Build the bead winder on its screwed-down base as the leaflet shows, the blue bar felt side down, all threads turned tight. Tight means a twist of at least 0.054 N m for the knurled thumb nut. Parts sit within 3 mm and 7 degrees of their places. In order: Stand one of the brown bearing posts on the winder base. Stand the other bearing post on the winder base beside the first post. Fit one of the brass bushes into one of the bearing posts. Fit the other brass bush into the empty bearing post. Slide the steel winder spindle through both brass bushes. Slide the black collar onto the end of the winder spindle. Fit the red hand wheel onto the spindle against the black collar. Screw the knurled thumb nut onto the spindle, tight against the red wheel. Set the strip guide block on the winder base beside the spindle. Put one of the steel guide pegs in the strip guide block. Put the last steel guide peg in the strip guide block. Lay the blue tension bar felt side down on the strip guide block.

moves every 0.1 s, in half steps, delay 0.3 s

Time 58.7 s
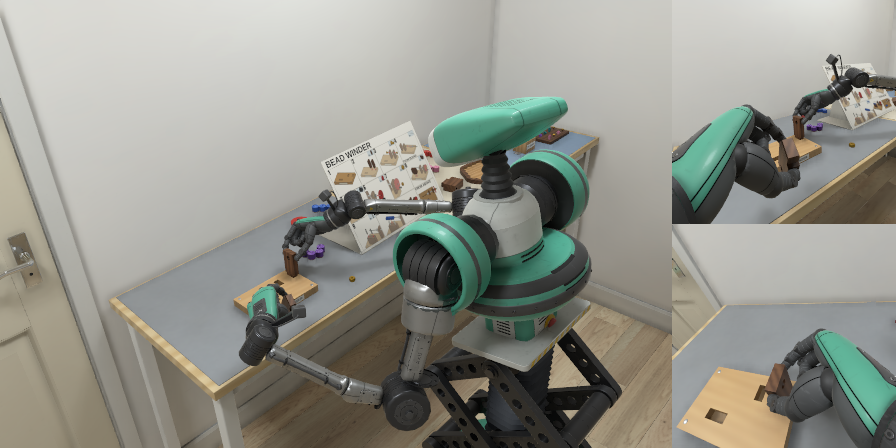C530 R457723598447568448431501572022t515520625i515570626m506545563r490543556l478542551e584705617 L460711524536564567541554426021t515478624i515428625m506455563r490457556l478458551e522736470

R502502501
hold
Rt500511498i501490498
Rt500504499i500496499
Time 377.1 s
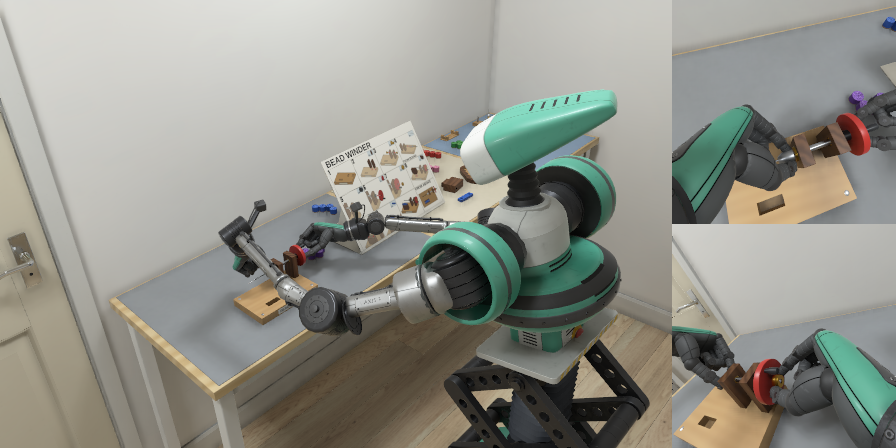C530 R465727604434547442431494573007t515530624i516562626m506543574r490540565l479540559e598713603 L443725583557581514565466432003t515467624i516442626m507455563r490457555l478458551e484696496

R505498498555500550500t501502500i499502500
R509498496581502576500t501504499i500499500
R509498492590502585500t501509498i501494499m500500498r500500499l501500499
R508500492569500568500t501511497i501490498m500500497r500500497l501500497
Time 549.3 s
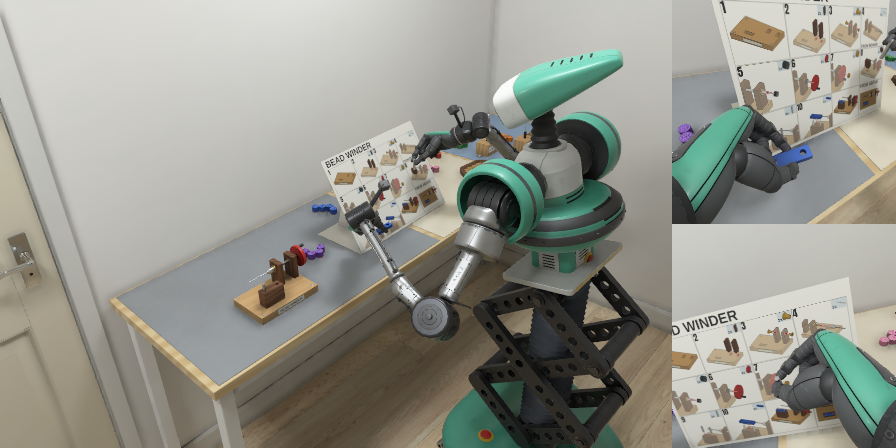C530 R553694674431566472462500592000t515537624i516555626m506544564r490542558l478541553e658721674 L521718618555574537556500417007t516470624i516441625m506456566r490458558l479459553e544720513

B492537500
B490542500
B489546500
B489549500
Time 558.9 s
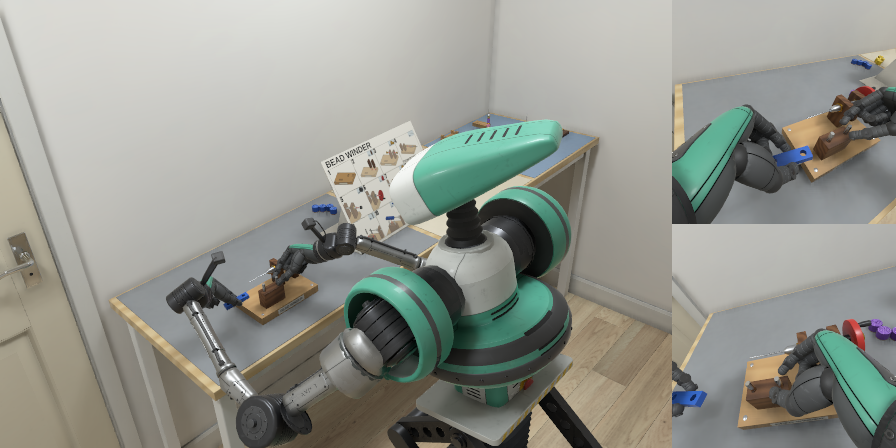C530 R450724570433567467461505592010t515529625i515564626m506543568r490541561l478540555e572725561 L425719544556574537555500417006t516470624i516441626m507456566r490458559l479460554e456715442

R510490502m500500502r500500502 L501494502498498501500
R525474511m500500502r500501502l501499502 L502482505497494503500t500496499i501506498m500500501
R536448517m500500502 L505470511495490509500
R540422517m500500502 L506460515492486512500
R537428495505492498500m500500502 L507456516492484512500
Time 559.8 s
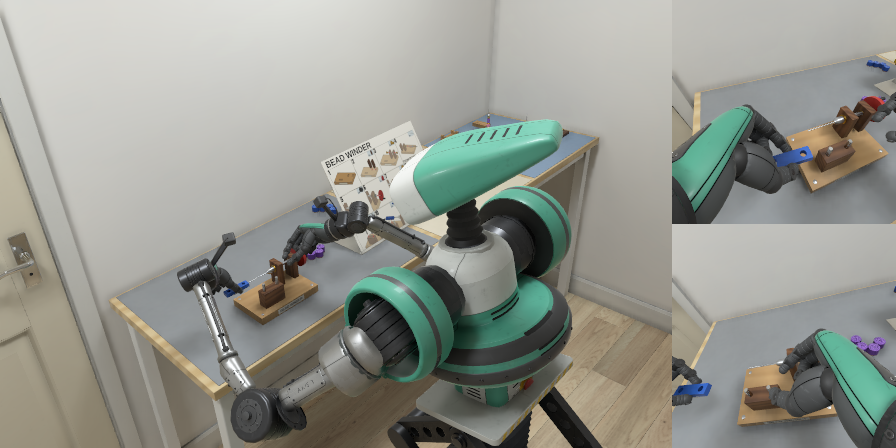C530 R459710571435568467457504590011t516529625i515566626m507543573r490540566l479539559e574722566 L426710547545581538564500423007t516471624i516442626m507456567r490458559l479460554e454712443

R505506481
hold
hold
hold
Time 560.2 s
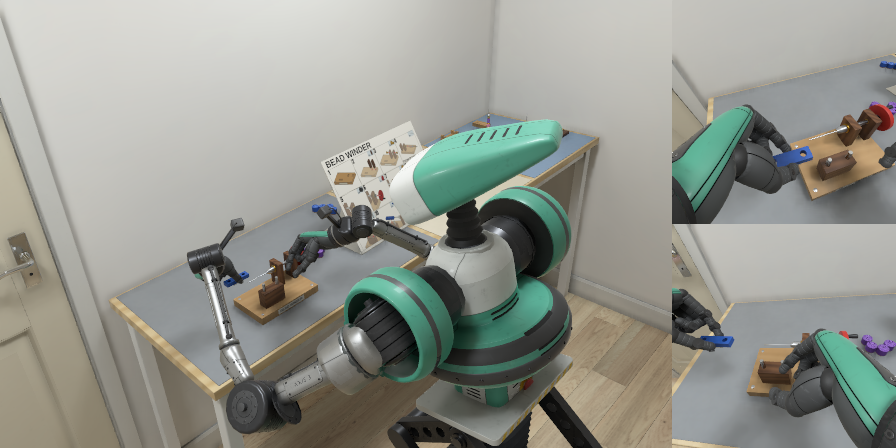C530 R462712560444574464445500584011t516529625i515566626m507544574r490540566l479539559e576722567 L426706549539584537568501427007t516471624i516442626m507456567r490458559l479460554e452709445

R500498500 L500498500 B500496500
B500484501
B499468501
B499456502
B499452501
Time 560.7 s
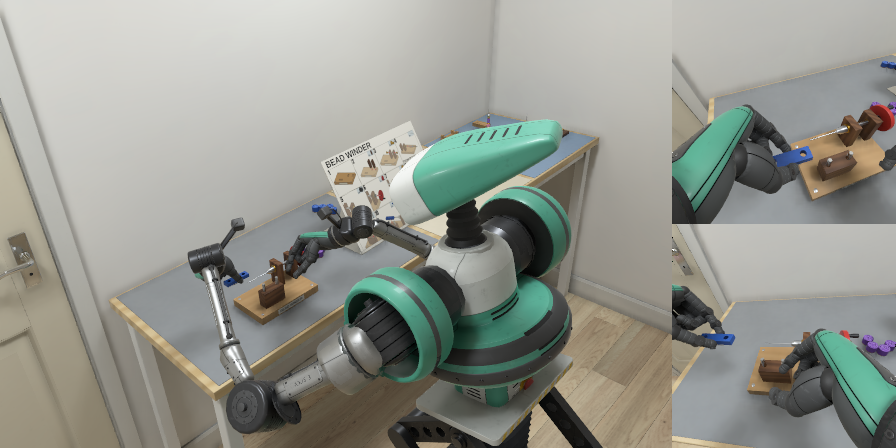C530 R462712560444574463445500584011t516529625i515566626m507544575r490540566l479539559e576722568 L427706549539584538568501427007t516471624i516442626m507456567r490458559l479460554e452709446

L506498504 B500457502
B500470501
B500487501
hold
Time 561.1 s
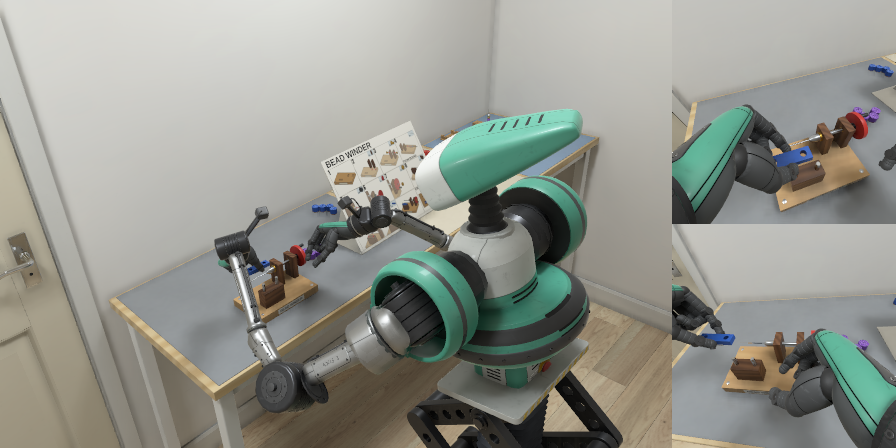C530 R476712573444574463445500583011t516529625i515566626m507544575r490540566l479539559e587722578 L441705562539584537568501427007t516471624i516442626m507456567r490458559l479460554e464709456

hold
hold
hold
hold
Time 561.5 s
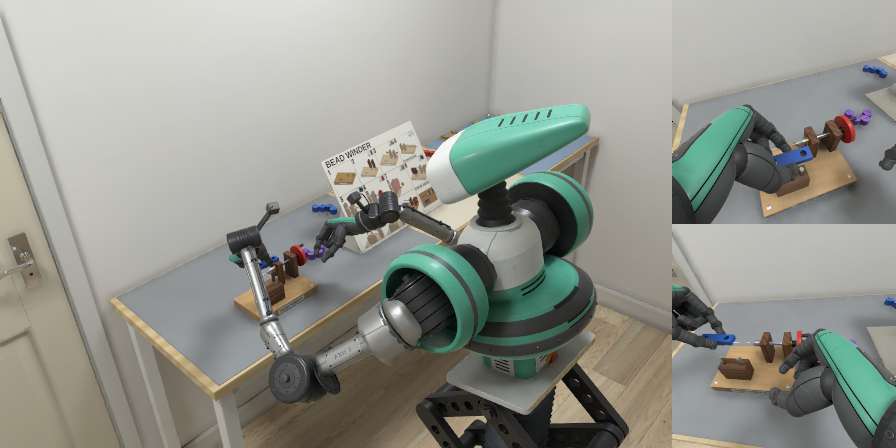C530 R479712575444574463445500583011t516529625i515566626m507544575r490540566l479539559e593722584 L443706564539584538569501427007t516471624i516442626m507456567r490458559l479460554e470709461

hold
hold
hold
hold
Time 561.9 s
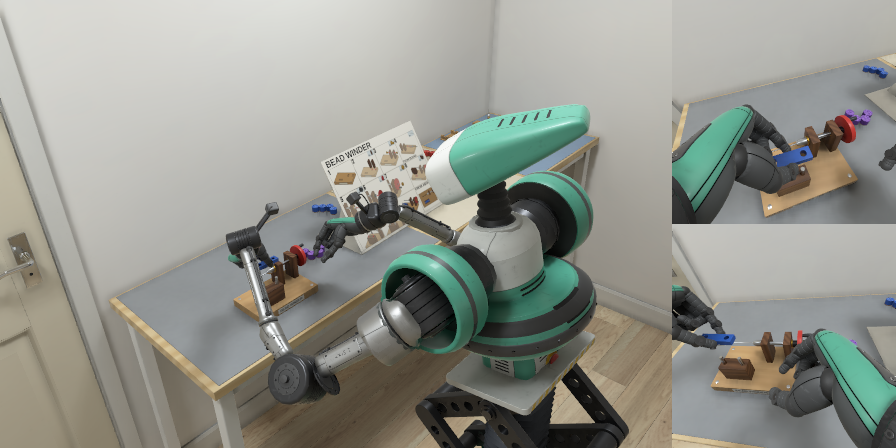C530 R479712576444574463445500583011t516529625i515566626m507544575r490540566l479539559e593722583 L444706565539584537569501427007t516471624i516442626m507456567r490458559l479460554e470709461

hold
L504516500
L506532499
L504538500
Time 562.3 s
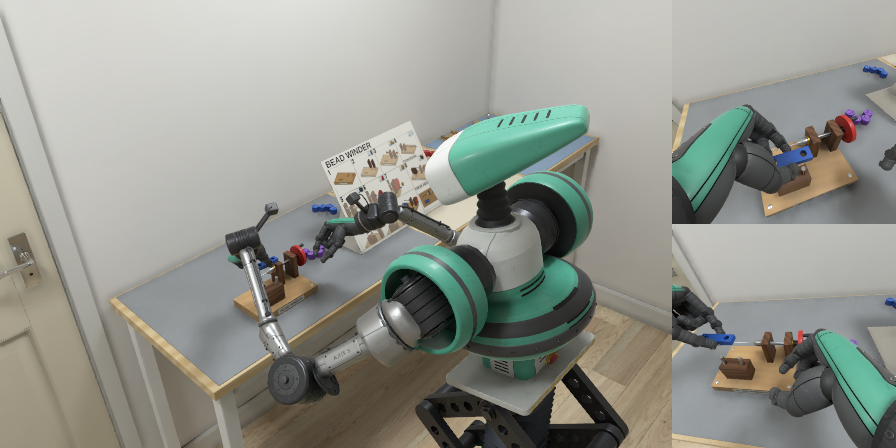C530 R479712575444574463445500583011t516529625i515566626m507544575r490540566l479539559e593722583 L444706564539584538569501427007t516471624i516442626m507456567r490458559l479460554e470709461

L502532499
L500520500
L500506500
Lt501494499
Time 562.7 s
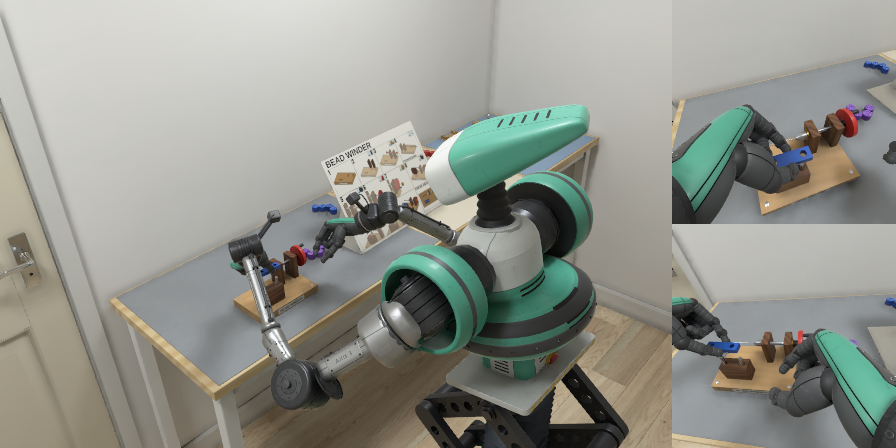C530 R479712575444574463445500583011t516529625i515566626m507544575r490540566l479539559e593722583 L444712565539584538569501427007t516471624i516442626m507456567r490458559l479460554e471711460

hold
L500502500
L500514500501500497500
L500524500501498497500
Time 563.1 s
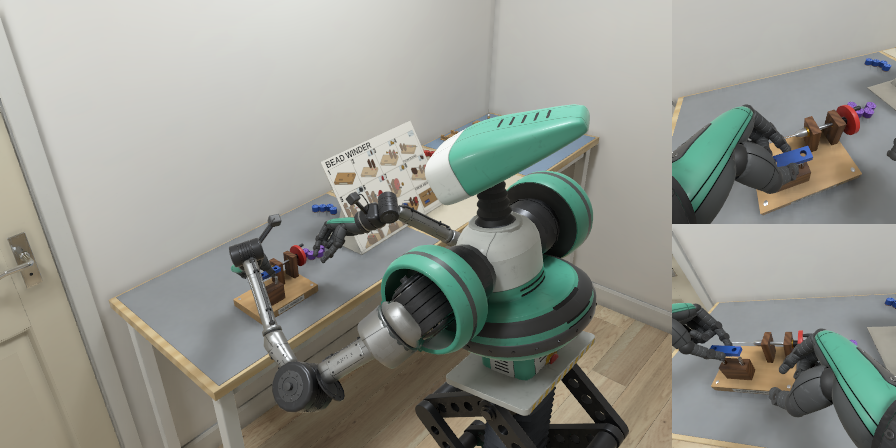C530 R479712575444574463445500583011t516529625i515566626m507544575r490540566l479539559e593722583 L444713565539584538569501427007t516471624i516442626m507456567r490458559l479460554e472712459

L500518500501498497500
L500506500
hold
hold
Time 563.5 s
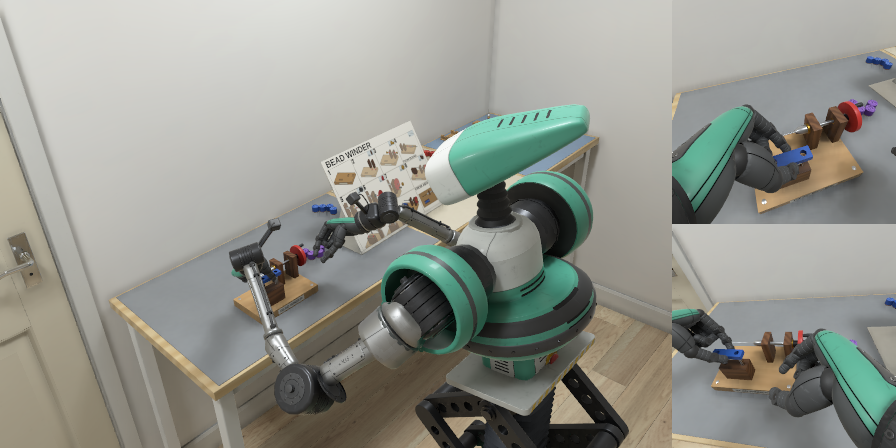C530 R479712575444574463445500583011t516529625i515566626m507544575r490540566l479539559e593722583 L444717565539584538569500428007t516470624i516441626m507456567r490458559l479460554e473713458

L500500500501502502500
hold
L500502500500502500500
L500502500
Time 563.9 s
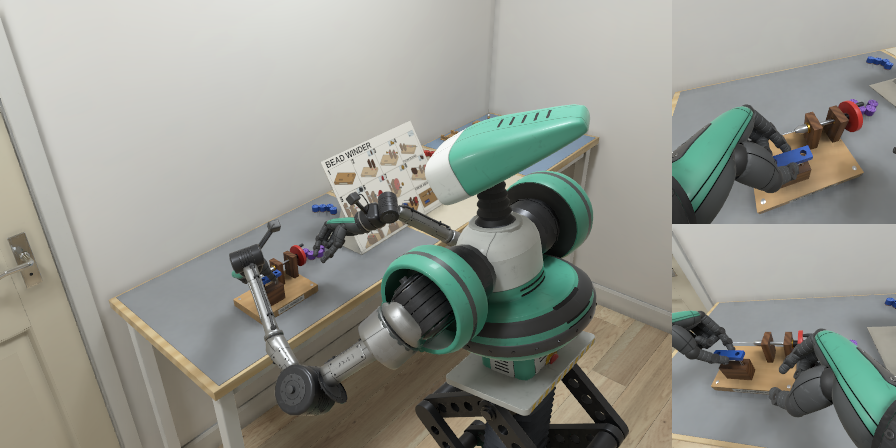C530 R479712575444574463445500583011t516529625i515566626m507544575r490540566l479539559e593722583 L444717565540583539569500428007t516470624i516441626m507456567r490458559l479460554e473713458

L500502500
L500502500
hold
L502502499
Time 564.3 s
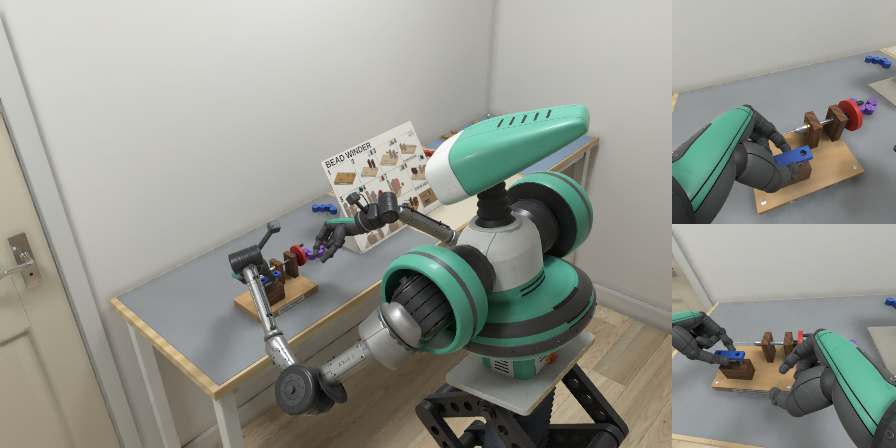C530 R479712575444574463445500583011t516529625i515566626m507544575r490540566l479539559e593722583 L444717565540583538568501427007t516470624i516441626m507456567r490458559l479460554e473713458

L500502500
L500502500
hold
L502502499
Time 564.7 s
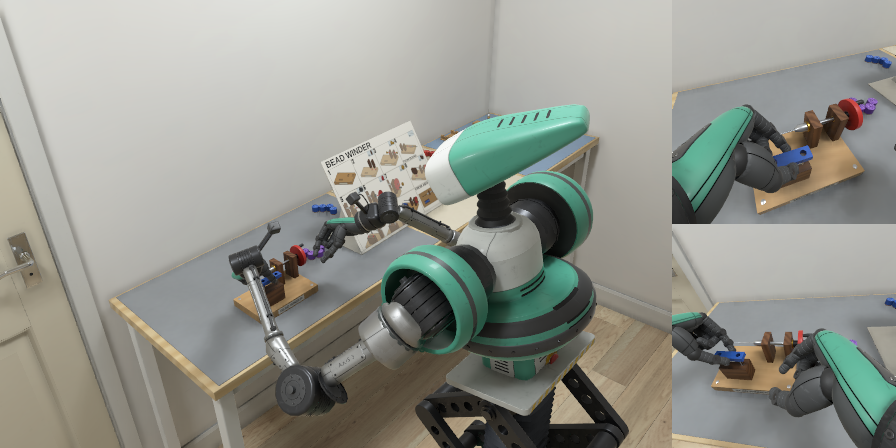C530 R479712575444574463445500583011t516529625i515566626m507544575r490540566l479539559e593722583 L444718565540583538568501427007t516470624i516441626m507456567r490458559l479460554e473714458

hold
hold
hold
L500502500
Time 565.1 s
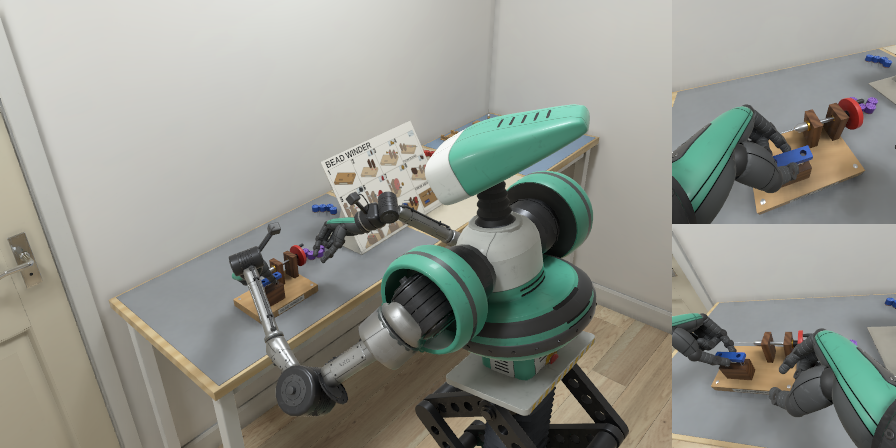C530 R479712575444574463445500583011t516529625i515566626m507544575r490540566l479539559e593722583 L444719565540583538568501427007t516470624i516441626m507456567r490458559l479460554e473714458

L500504500
L500504500
hold
hold
hold
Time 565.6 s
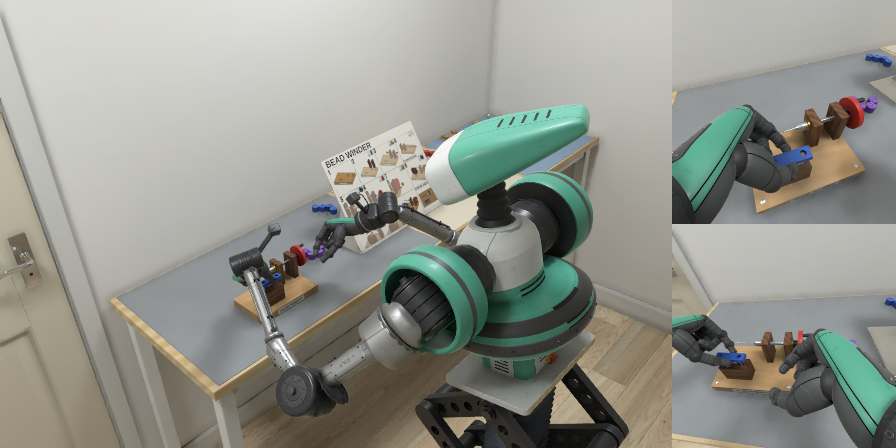C530 R479712575444574463445500583011t516529625i515566626m507544575r490540566l479539559e593722583 L444719565540583538568501427007t516470624i516441626m507456567r490458559l479460554e474714458

L500506500
L500514500
L502518499
L502516499
L502510499
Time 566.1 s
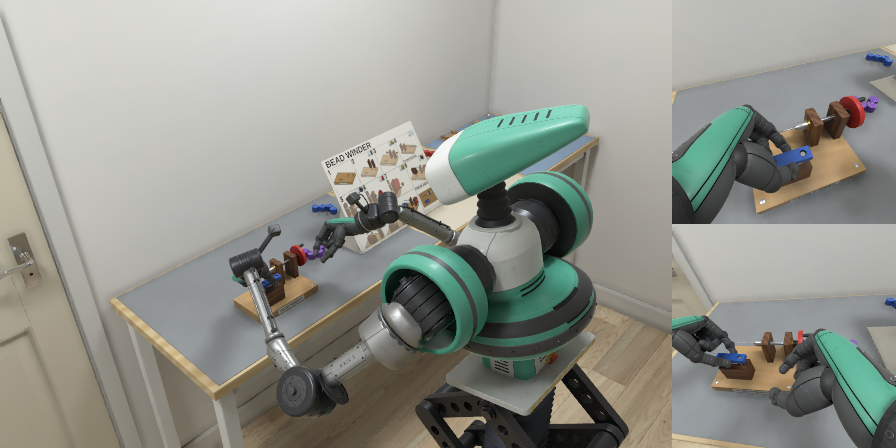C530 R479712575444574463445500583011t516529625i515566626m507544575r490540566l479539559e593722583 L444720565540583538568501427007t516470624i516441626m507456567r490458559l479460554e474714458

hold
hold
Lt500496499i500504499
Lt500499500i500501500
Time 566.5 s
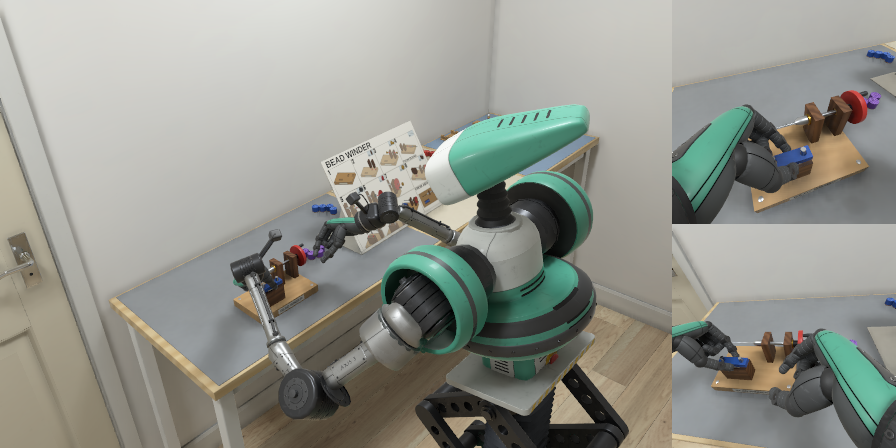C530 R479712575444574463445500583011t516529625i515566626m507544575r490540566l479539559e593722583 L444723565540583538568501427007t516470624i516441626m507456567r490458559l479460554e475715457

Lt500501500i500499500
Lt500502500i500499500
Lt500502500i500498500
Lt500503500i500498500
Lt500505500i499493500m500500501r500500501l500500501
Lt500505500i500491500m500500502r500501503l500501502
Lt499502500i499492500r500501505l500502503
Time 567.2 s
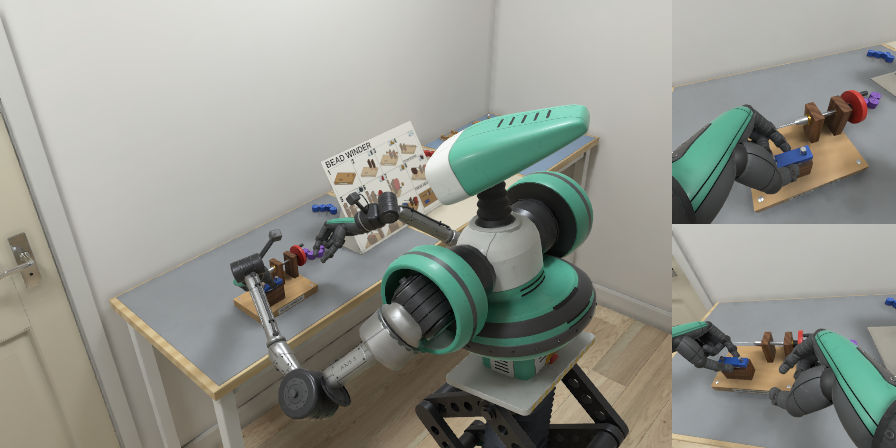C530 R479712575444574463445500583011t516529625i515566626m507544575r490540566l479539559e593722583 L444723565540583538568501427010t516473625i516439626m507456567r490458559l479460554e475715457

Lm500500502r500501505l501502503
Lm500500502r500501503
Lm500500502r500500502l500500502
R504498498 L497496499m500500502
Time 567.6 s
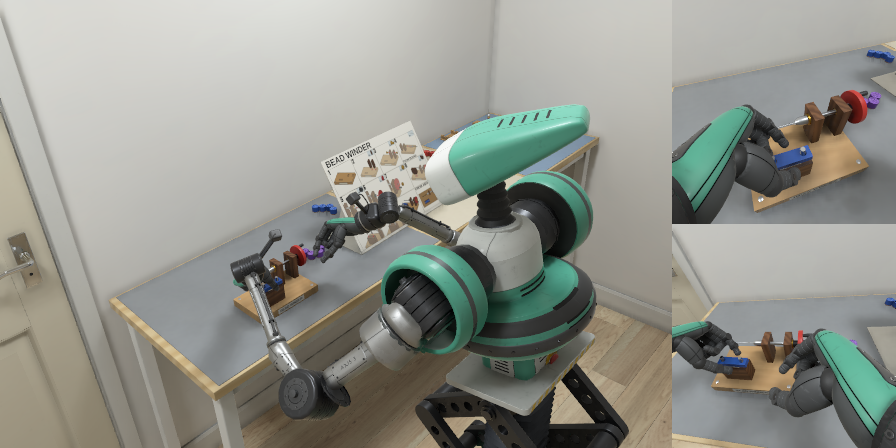C530 R479712575444574463445500583011t516529625i515566626m507544575r490540566l479539559e593722583 L444723565540583538568501427019t515477625i515431626m507456569r490460563l478461556e475715457

R517494493 L492480491m500500502
R532490484 L484460483m499500502l500499501
R550484474 L480436480m499500502
R561482469 L482420479m500500502
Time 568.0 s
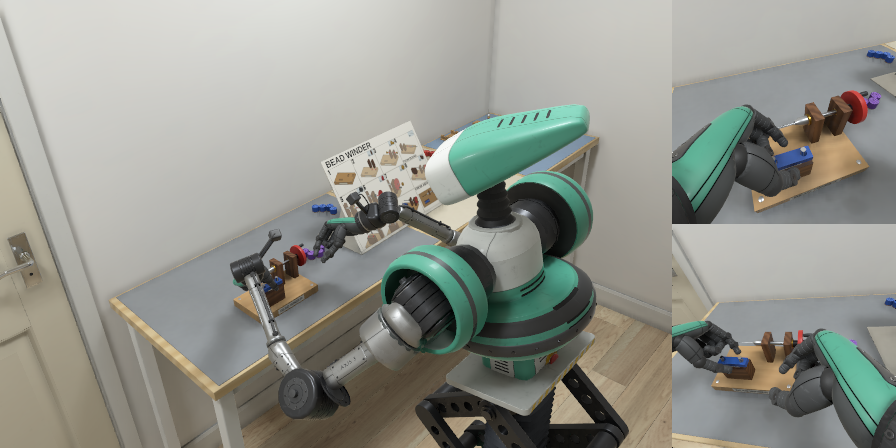C530 R480712575444574463445500583011t516529625i515566626m507544575r490540566l479539559e593722583 L444723565540583538568501427019t515477625i515429626m507456571r490460565l478462558e475715457

R566482467 L494414466
R566482467 L512420451m500500501
R564482468e537502504 L525432437
R559482470e531498506 L532442434
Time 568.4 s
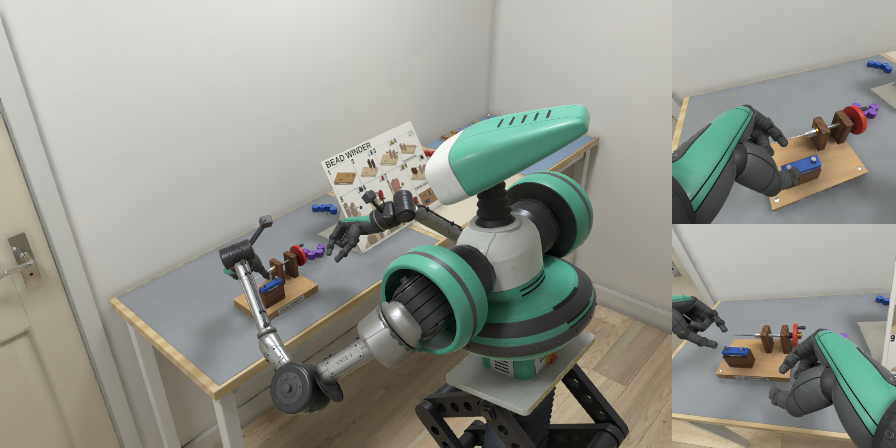C530 R490709570444574463445500583011t516529625i515566626m507544575r490540566l479539559e598723583 L440709560540583538568501427019t515477625i515429626m506457573r490460566l478461559e471711457

R544488476 L530456443
R530492485 L522468460
R515496494 L512484477
hold
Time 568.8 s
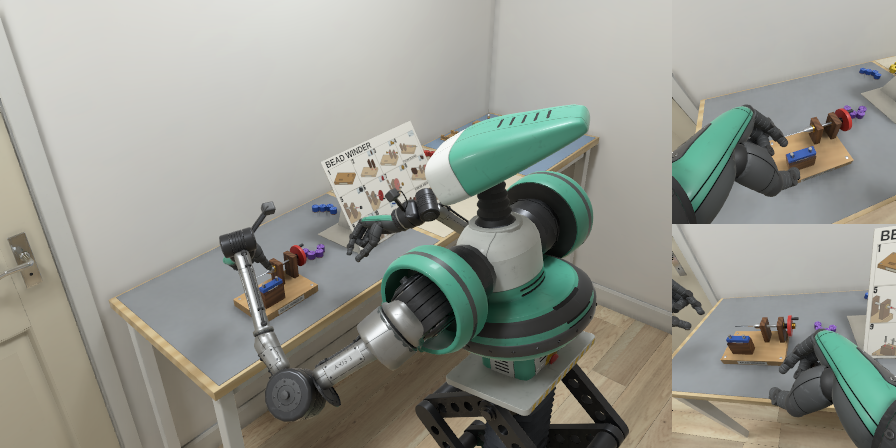C530 R503705564444574463445500583011t516529625i515566626m507544575r490540566l479539559e606724584 L446696548539584538569501427018t515477625i515429626m506457574r490460566l478461559e469707449

L500500500
hold
hold
hold
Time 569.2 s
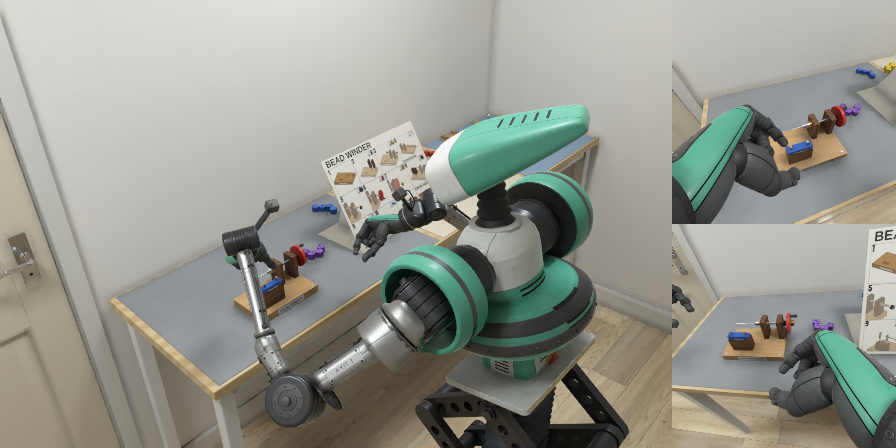C530 R505705562444574463445500583011t516529625i515566626m507544575r490540566l479539559e608724584 L448693544539584538568501427018t515477625i515429626m506457574r490460566l478461559e470706445

hold
hold
hold
hold
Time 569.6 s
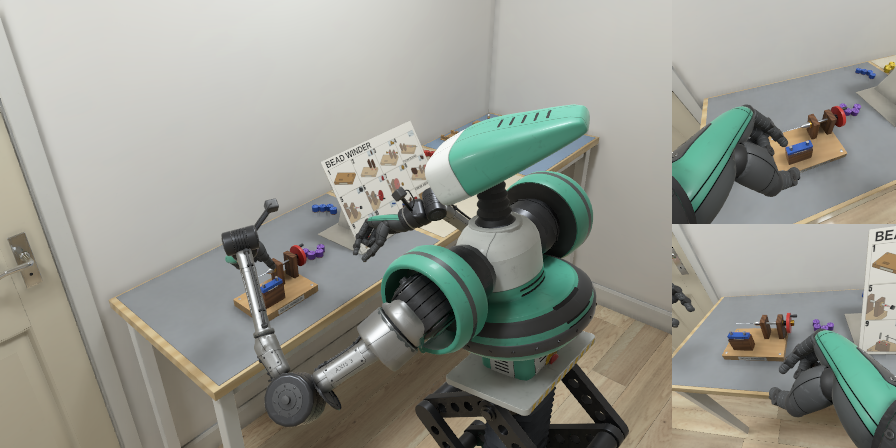C530 R505705562444574463445500583011t516529625i515566626m507544575r490540566l479539559e608724584 L448693544540584538568501427018t515477625i515429626m506457574r490460566l478461559e469706446

hold
hold
hold
hold
